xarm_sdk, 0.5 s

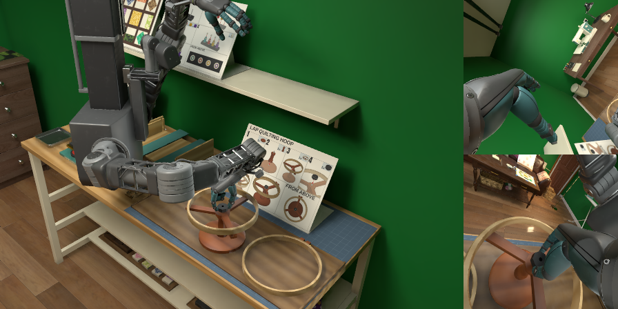R 424 -186 151, 0 -1 -100, -93 -37 0, 16, tips 15 25 124, 16 70 125, 6 44 71, -10 40 63. L 436 -114 733, 56 4 -83, -58 73 -36, 96, tips 15 12 123, 21 -106 124, 4 -106 125, -13 -107 122. Base. Camera 520 -1416 1098, -5 86 -51, 100 7 3
right.set_servo_cartesian([424.5, -186.2, 151.5, -179.9, -0.5, -68.3])
right.set_gripper_position(145)
right.move_thumb(14.9, 25.3, 124.0)
right.move_index(15.6, 69.8, 125.3)
right.move_middle(6.4, 43.5, 71.1)
right.move_ring(-9.9, 40.5, 63.3)
left.set_servo_cartesian([436.1, -114.5, 733.2, -156.3, 25.6, -130.9])
left.set_gripper_position(850)
left.move_thumb(15.0, 12.0, 123.1)
left.move_index(21.1, -105.6, 124.2)
left.move_middle(4.0, -106.2, 125.3)
left.move_ring(-12.6, -106.9, 121.5)
base.move(0.0, 0.0, 0.0)

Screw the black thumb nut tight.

right.set_servo_cartesian([424.2, -186.0, 150.1, -179.6, 0.0, -118.5])
right.set_gripper_position(12)
right.move_thumb(17.2, 44.2, 118.7)
right.move_index(18.0, 50.4, 119.8)
right.move_middle(6.4, 43.6, 65.7)
right.move_ring(-9.9, 40.6, 58.7)
left.set_servo_cartesian([436.0, -114.8, 733.2, -156.3, 25.6, -130.9])
base.move(-0.1, 0.0, 0.0)
